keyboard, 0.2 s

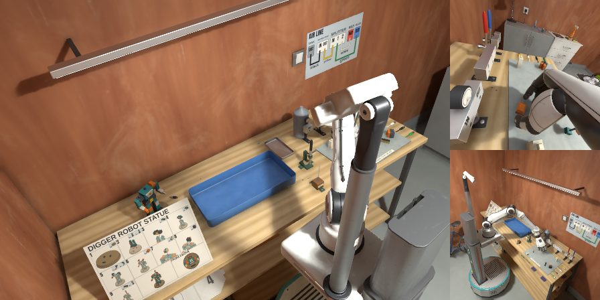R 507 1218 1421, -4 95 31, 99 0 12, 30, tips 21 32 176, 21 104 179, 9 62 106, -14 57 94, -30 55 85. Base. Camera 1251, -8 65 75, 99 12 0

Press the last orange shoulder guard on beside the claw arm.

> f4 x5 thumb 0 3 0 index 0 -3 0
